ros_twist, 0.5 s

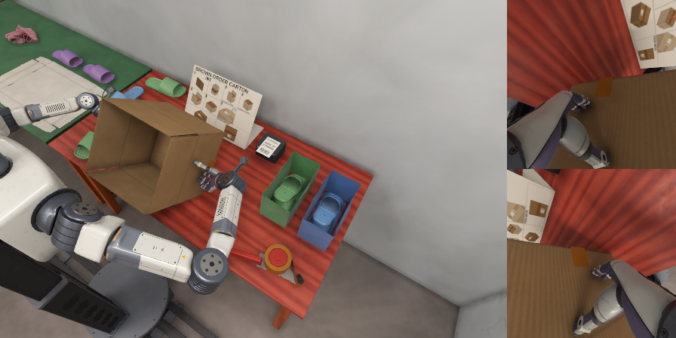R 506 -215 250, 0 100 -4, 20 -3 -98, 96, tips 14 -11 123, 21 101 126, 4 106 125, -13 107 121, -28 105 102. L 503 136 251, 2 -100 -3, -21 -3 98, 96, tips 16 11 122, 21 -105 125, 5 -104 126, -12 -106 122, -28 -104 102. Base. Camera 38 -740 1200, 50 30 -81, 55 -83 3

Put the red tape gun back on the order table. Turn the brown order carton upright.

right_twist: {linear: {x: -0.001, y: -0.004, z: -0.074}, angular: {x: 0.01, y: 0.70, z: 0.00}}
right_gripper: {position: 0.096}
right_thumb: {thumb_x: 0.000, thumb_y: 0.000, thumb_z: 0.000}
right_index: {index_x: 0.000, index_y: 0.000, index_z: 0.000}
right_middle: {middle_x: 0.000, middle_y: 0.000, middle_z: 0.000}
right_ring: {ring_x: 0.000, ring_y: 0.000, ring_z: 0.000}
right_little: {little_x: 0.000, little_y: 0.000, little_z: 0.000}
left_twist: {linear: {x: -0.004, y: -0.005, z: -0.076}, angular: {x: -0.01, y: 0.70, z: 0.01}}
left_gripper: {position: 0.096}
left_thumb: {thumb_x: -0.003, thumb_y: 0.000, thumb_z: 0.000}
left_index: {index_x: 0.000, index_y: 0.000, index_z: 0.000}
left_middle: {middle_x: -0.001, middle_y: -0.003, middle_z: 0.000}
left_ring: {ring_x: 0.000, ring_y: 0.000, ring_z: 0.000}
left_little: {little_x: 0.000, little_y: 0.000, little_z: 0.000}
cmd_vel: {linear: {x: 0.000, y: 0.000}, angular: {z: 0.000}}
